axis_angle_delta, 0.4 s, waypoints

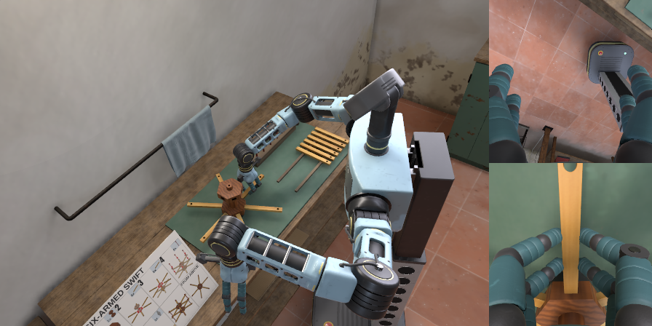R 515 -212 69, -1 0 -100, -88 48 1, 12, tips 19 -14 130, 19 14 130, -19 14 130, -19 -14 130. L 391 419 482, 0 0 -100, 0 -100 0, 112, tips 19 66 131, 19 -66 131, -19 -66 131, -19 66 131. Base. Camera 199 839 1404, 20 -65 -73, -98 -17 -11

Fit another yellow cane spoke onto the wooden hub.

right position: 0.0 0.1 0.0; rotation: 0.62 -0.78 0.00 0.1; gripper: 2.1; thumb: 0.0 -0.5 0.0; index: 0.0 0.5 0.0; middle: 0.0 0.5 0.0; ring: 0.0 -0.5 0.0
left position: 0.0 0.0 0.0; rotation: 0.41 -0.91 0.02 0.1
